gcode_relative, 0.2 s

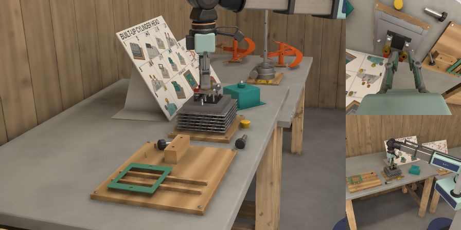R 565 471 130, 0 0 -100, -38 93 0, 25. Base. Camera 209 1633 446, 34 -88 -32, -94 -35 -4

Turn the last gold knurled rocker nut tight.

G91 G1 X0.0 Y0.0 Z0.0 A0.6 B-0.1 C23.9 S25.1
